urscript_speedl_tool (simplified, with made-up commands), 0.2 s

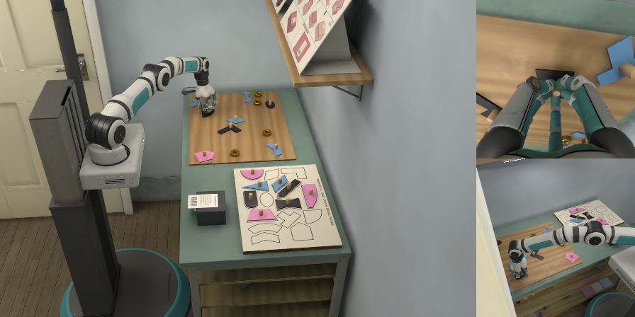R -168 1319 2169, 9 100 0, 68 -6 73, 11, tips 0 -12 146, 13 -4 146, 9 12 147, -8 11 146, -11 -4 146. Base. Camera 1353, 0 60 80, 100 1 0

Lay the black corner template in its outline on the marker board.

speedl(in_tool([0.001, 0.002, -0.006, 0.00, 0.00, 0.00]), a=5)
rq_move(255)
set_thumb([0.000, -0.010, 0.006])
set_index([0.010, -0.003, 0.007])
set_middle([0.006, 0.009, 0.009])
set_ring([-0.005, 0.009, 0.012])
set_little([-0.011, -0.002, 0.009])
set_base([0.000, 0.000, 0.00])
